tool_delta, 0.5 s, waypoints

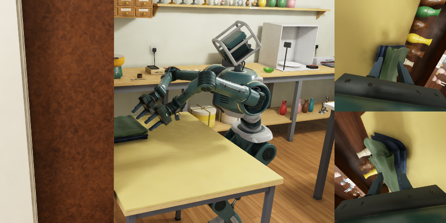R -145 686 1979, -62 52 -59, 47 85 25, 40. L -63 687 1809, -74 53 -42, -46 -85 -25, 40. Base. Camera 1554, 2 32 95, 100 -5 0

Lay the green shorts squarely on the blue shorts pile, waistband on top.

R495497467495500501508 L503504467505500499508 B500500500
